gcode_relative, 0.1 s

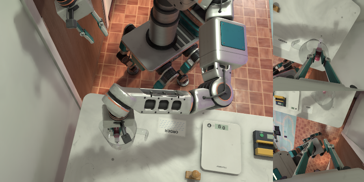R 511 137 384, -26 22 -94, 91 -28 -32, 45. L 639 419 203, 12 1 -99, 86 -51 10, 20. Camera 742 663 1146, -25 -32 -91, -80 60 1

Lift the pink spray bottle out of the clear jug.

T1 G91 G1 X1.9 Y2.1 Z3.4 A0.2 B0.8 C-3.9 S45.0
T2 G91 G1 X-2.9 Y-8.0 Z17.7 A-2.7 B-1.5 C-2.0 S15.7
